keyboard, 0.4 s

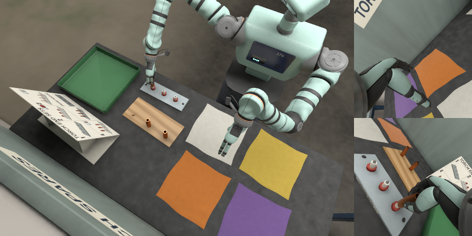R -118 932 664, 1 100 -2, -25 -2 -97, 16, tips 13 24 104, 18 53 105, 3 54 105. L 205 761 256, 0 100 0, 47 0 88, 81, tips 13 10 103, 18 -89 104, 3 -89 105. Base. Camera 1028, 2 91 42, 100 -2 0

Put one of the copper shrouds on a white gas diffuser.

R> f13 x15
